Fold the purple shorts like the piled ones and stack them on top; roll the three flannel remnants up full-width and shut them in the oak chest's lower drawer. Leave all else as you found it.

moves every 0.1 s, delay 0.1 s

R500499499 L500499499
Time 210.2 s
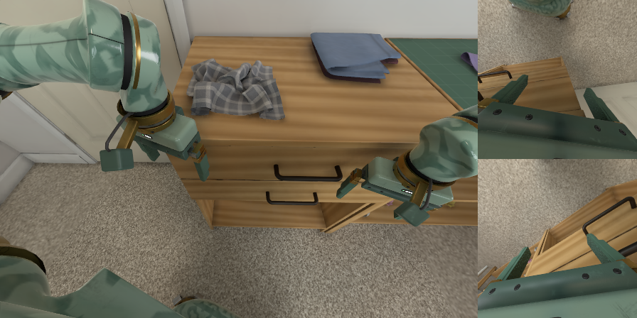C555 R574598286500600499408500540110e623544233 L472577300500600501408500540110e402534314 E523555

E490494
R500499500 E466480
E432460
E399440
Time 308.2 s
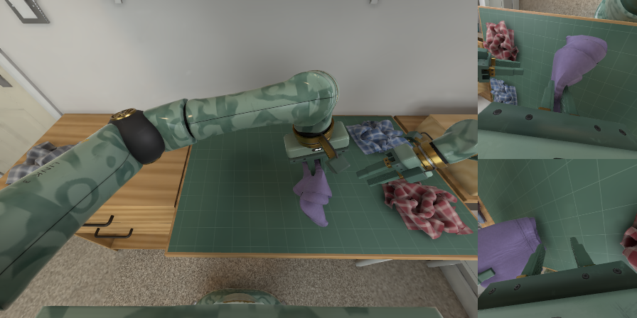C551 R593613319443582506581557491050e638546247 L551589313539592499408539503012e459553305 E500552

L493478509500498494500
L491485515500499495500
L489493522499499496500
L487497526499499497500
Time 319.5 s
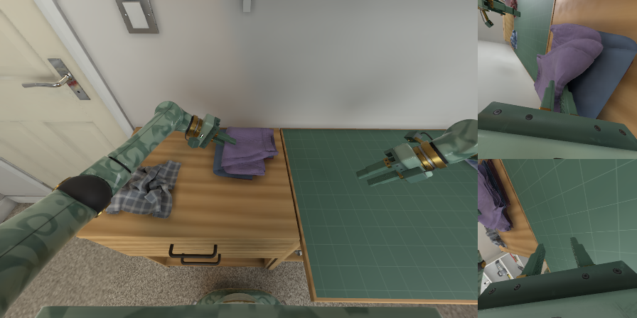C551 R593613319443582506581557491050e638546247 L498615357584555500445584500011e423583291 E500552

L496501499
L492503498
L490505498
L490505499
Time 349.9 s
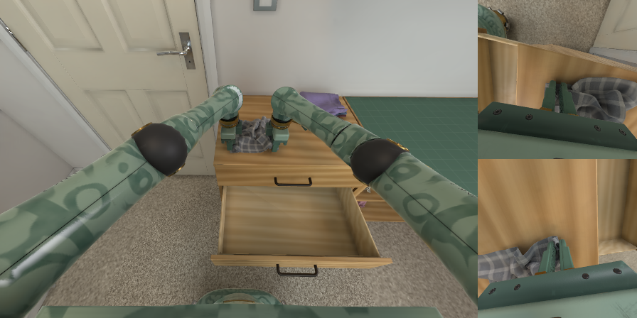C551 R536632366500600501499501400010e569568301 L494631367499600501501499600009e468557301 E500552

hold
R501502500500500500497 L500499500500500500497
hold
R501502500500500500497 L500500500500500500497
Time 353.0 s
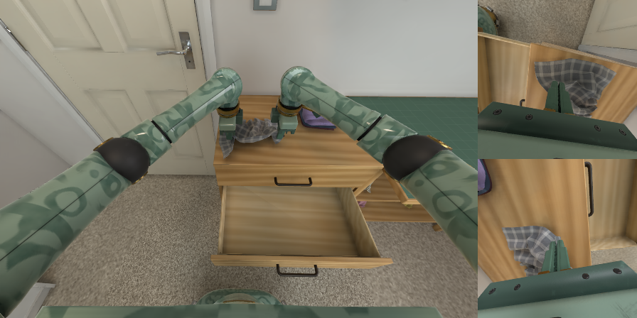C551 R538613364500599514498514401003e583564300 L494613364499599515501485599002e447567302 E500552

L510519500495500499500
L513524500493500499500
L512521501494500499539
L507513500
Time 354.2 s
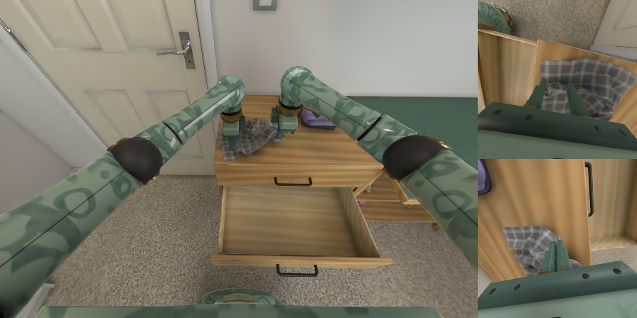C551 R538613364500599514498514401003e583564300 L496619361501600502501498600041e452567302 E500552

L487511481
L490511487
hold
L500500499
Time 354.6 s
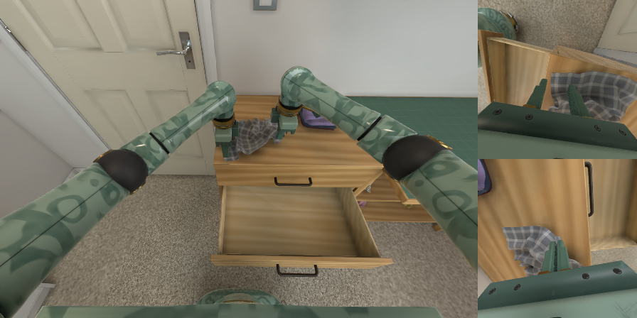C551 R538613364500599514498514401003e583564300 L491621355501600501501499600041e444573300 E500552

hold
L500500499
L500505500
L499511500
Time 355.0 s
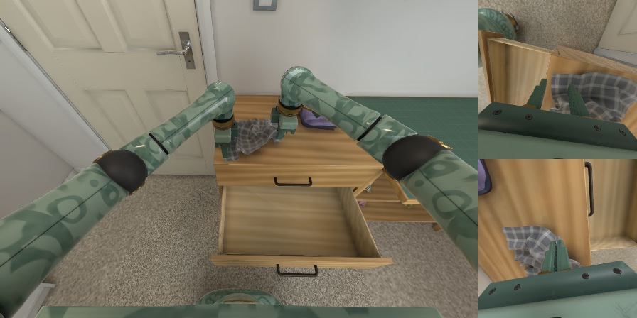C551 R538613364500599514498514401003e583564300 L491622355501600500501500600041e444573300 E500552

L499514500
L499514499
L499514499
L499513499
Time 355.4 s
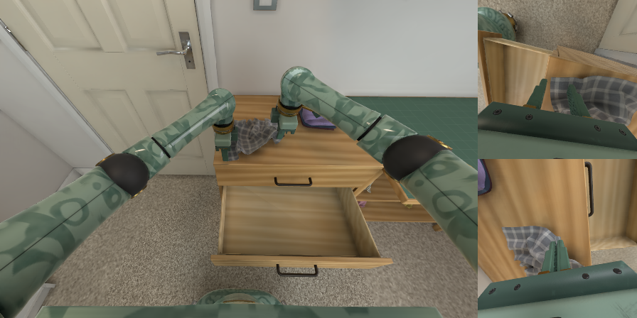C551 R538613364500599514498514401003e583564300 L490627355501600500501500600041e444575299 E500552

L499508500
L500503500
hold
hold
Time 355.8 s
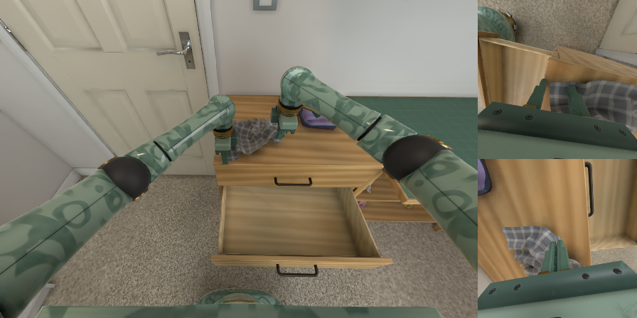C551 R538613364500599514498514401003e583564300 L490631355501600500501500600041e445576298 E500552

L500500499
L500501499
hold
hold
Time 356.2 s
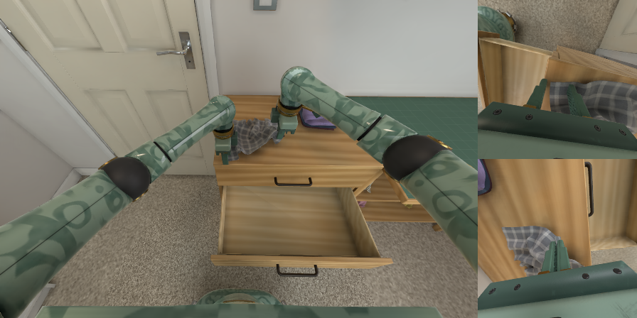C551 R538613364500599514498514401003e583564300 L490631355501600500501500600041e445576298 E500552

L500501500
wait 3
L500502500500500500495
L500502501
L500501502500500500494
L500501502
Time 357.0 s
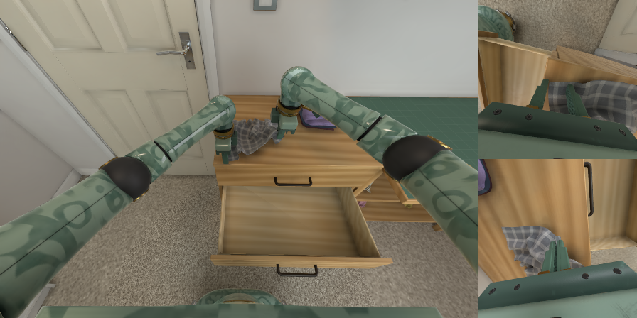C551 R538613365500599514498514401003e583564300 L490631355501600501501499600035e445576298 E500552

L500501502499500500493
L500501502
L500502502500500500496
L499502502500500500493
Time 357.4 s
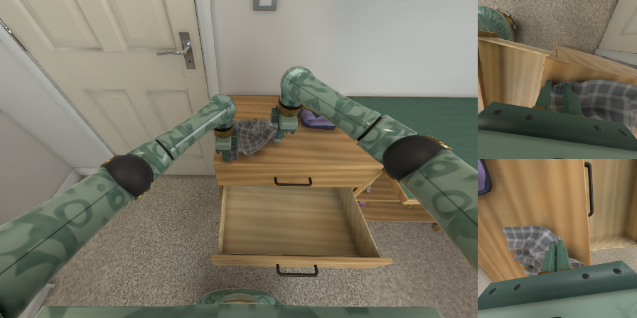C551 R538613364500599514498514401003e583564300 L490631356500600500501500600023e446575298 E500552

L499502501500500500494
L499502501500500500494
L499502502
L499502502
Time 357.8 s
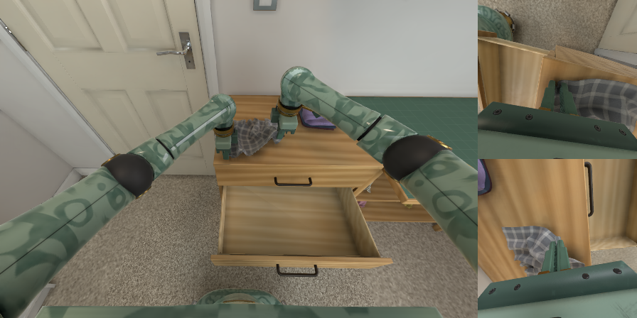C551 R538613365500599514498514401003e583564300 L490631357501600500501500600011e447575299 E500552

hold
hold
L500502500500500500496
hold
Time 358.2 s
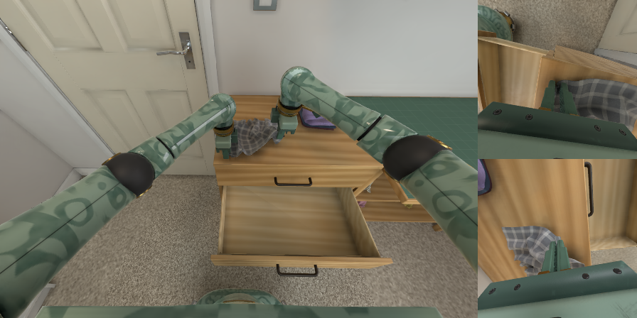C551 R538613365500599514498514401003e583564300 L490631358501600500501500600011e447574299 E500552

L500502499500500500497
hold
hold
hold
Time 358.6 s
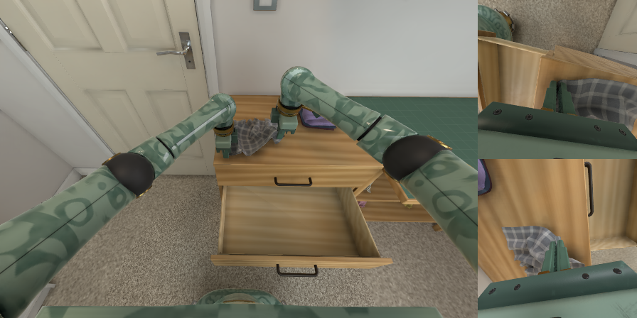C551 R538613364500599514498514401003e583564300 L490631358501600501501499600007e447574299 E500552

R502496498 L500490499502500500497
R503493496 L500478498504500500504
R504491495 L499471499506500500504
R504491495 L500470498506500500500
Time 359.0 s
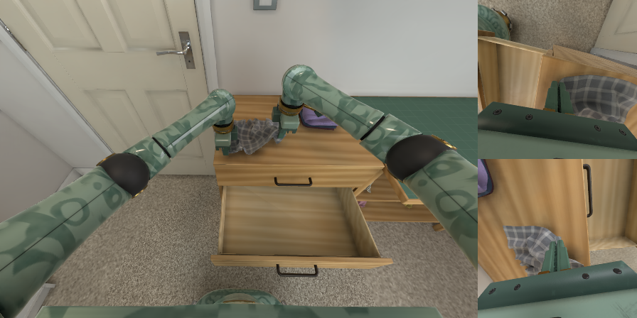C551 R539612363500599514498514401003e584564300 L490625357501600505501495600002e445575299 E500552

R504491496 L500470499506500500500
R504491495 L500471498506500500500
R504487489502500500500 L495473493505500500500
R505484482504500500500 L491475487504500500500
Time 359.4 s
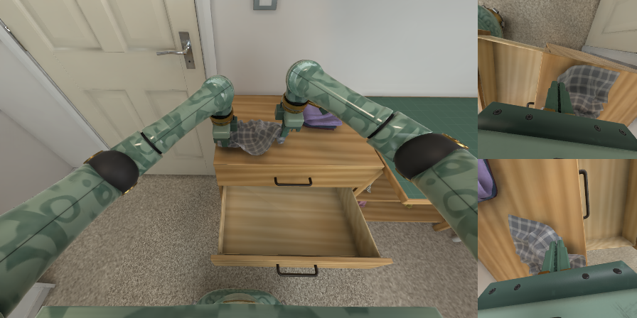C551 R540608361500599515498515401003e587562299 L490613357501599514500486599002e439573299 E500552

R506482478504500500500 L488476484504500500500
R506482477503500500500 L488476483504500500500
R506482478503500499500 L487477483503500500500
R506482478504500500500 L487477484503500500500
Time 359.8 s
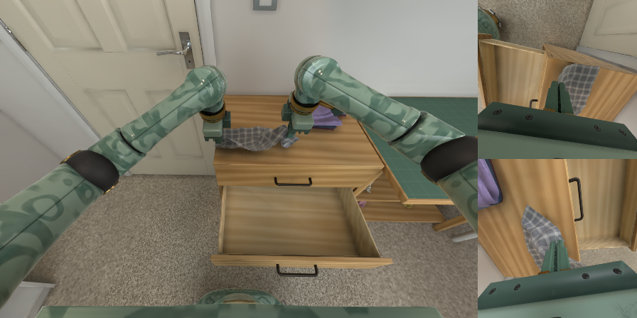C551 R543601353500598521498521402003e597560296 L485603351501598521500479598002e430572299 E500552

R506482478504500500500 L488476484503500501500
R505483479503500500500 L489477485503500501500
R503489486502500500500 L493486490
hold
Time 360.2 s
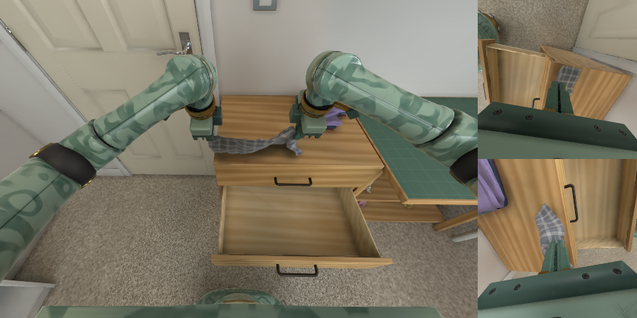C551 R545594345500596526498526404003e604557293 L480594345500596526500474596002e421567299 E500552

hold
L500500500
hold
R500499499
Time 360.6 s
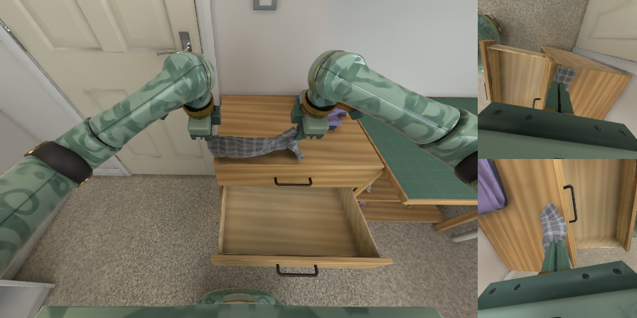C551 R545593344500596526498526404003e605556292 L480593345500597526501474597002e420566299 E500552

R500499499
R500498500
hold
hold
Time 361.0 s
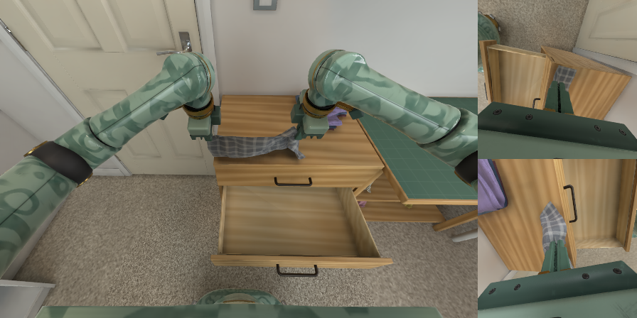C551 R545593344500596526498526404003e605556292 L480593345500597526501474597002e420566299 E500552

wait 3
R500487496503500500500 L497486496503500500500
R501474493505500500500 L494473493505500500500
R501466491506500500500 L492467491506501500500
R501468491506500500500 L492469492506500500500
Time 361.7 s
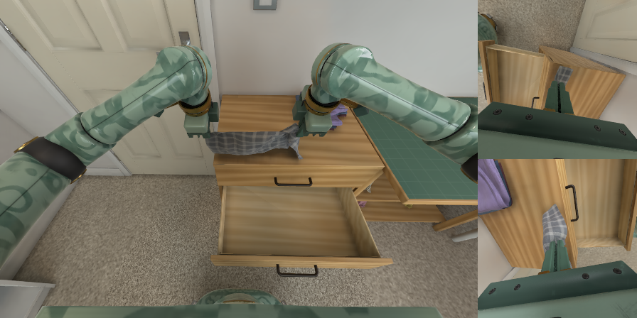C551 R545588343500595530498530405003e607553292 L479588343500596529500471596002e417563300 E500552

R502469492506500499500 L492469493506500500500
R502468492505500499500 L492468492505500500500
R502467492505500500500 L492467492505500500500e489477501
R501470492506500500500 L493470492505500500500
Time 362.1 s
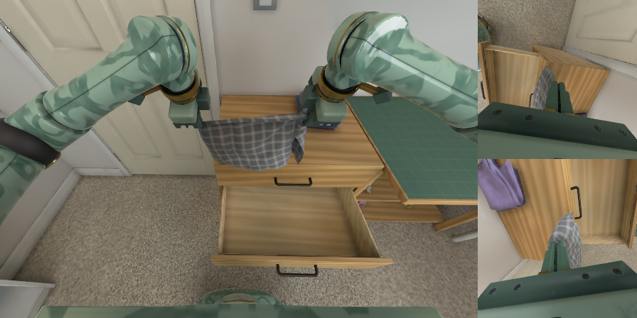C551 R546574339501592538499538408003e610544291 L475575340501593538501462593002e411552301 E500552

R502481495 L495481496
L498493498501500500500
R500499500
hold
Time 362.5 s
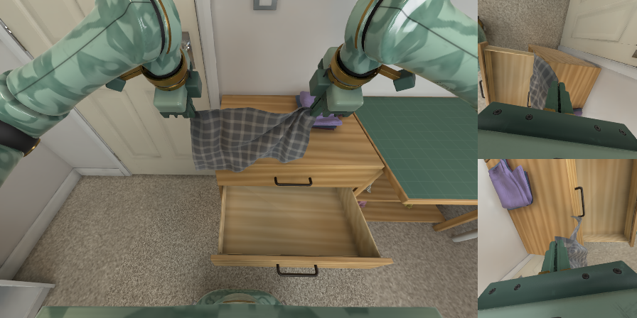C551 R546566337501590543499543410003e611539291 L473566338501591542501458591002e409546301 E500552

hold
hold
hold
hold
